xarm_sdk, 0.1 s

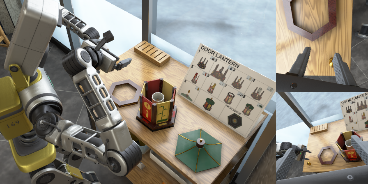R 322 -167 547, 73 49 -48, 43 -87 -24, 110. L 397 172 165, 13 -8 -99, -99 3 -14, 45. Base. Camera 40 -832 1133, 33 59 -74, 87 -50 -1
right.set_servo_cartesian([321.8, -167.2, 546.9, -153.7, -57.5, 3.5])
right.set_gripper_position(850)
left.set_servo_cartesian([396.7, 172.4, 165.4, -172.1, -4.4, -92.3])
left.set_gripper_position(348)
base.move(0.0, 0.0, 0.0)

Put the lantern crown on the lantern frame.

left.set_servo_cartesian([411.5, 173.9, 146.2, -170.1, -9.1, -71.5])
left.set_gripper_position(387)
